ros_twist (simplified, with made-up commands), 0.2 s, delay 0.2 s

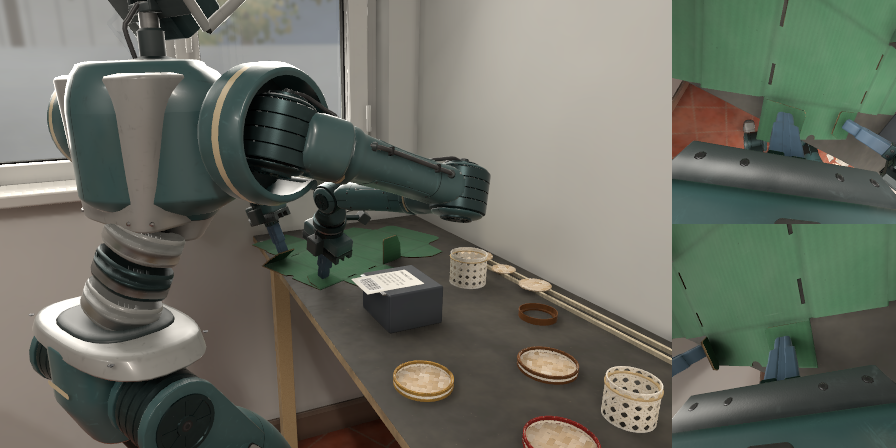R 397 6 22, 20 32 -92, -12 -93 -35, 0. L 422 161 40, 11 -35 -93, -10 -94 34, 0. Base. Camera -416 -702 454, 74 61 -29, 63 -78 -2

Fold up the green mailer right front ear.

right_twist: {linear: {x: 0.000, y: -0.001, z: -0.002}, angular: {x: 0.00, y: 0.00, z: 0.00}}
right_gripper: {position: 0.000}
left_twist: {linear: {x: 0.010, y: 0.075, z: 0.102}, angular: {x: 0.34, y: -0.09, z: -0.36}}
left_gripper: {position: 0.000}
cmd_vel: {linear: {x: 0.000, y: 0.000}, angular: {z: 0.00}}
